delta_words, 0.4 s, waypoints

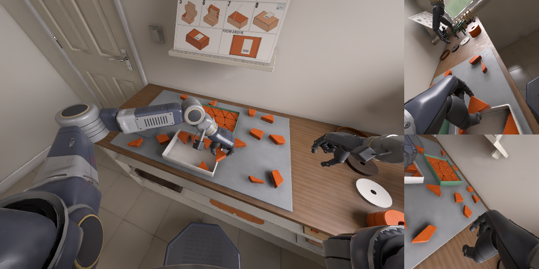R 406 406 240, 0 100 0, -9 0 100, 21, tips 15 21 124, 15 72 126, 6 44 74, -10 40 66, -22 39 59. L 81 479 298, 0 100 0, -100 0 8, 25, tips 15 -18 124, 15 -70 126, 7 -45 63, -10 -43 56, -22 -42 51. Base. Head 5 50. Camera 578, 0 77 64, 100 0 0

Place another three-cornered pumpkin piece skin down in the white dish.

R right 0 close 1t500500500i500501499m500499500r500500500l500500500 L left 33 down 1 away 18 ccw 26 close 15t501488498i501512497m500500500r500500500l500500500 B500500500
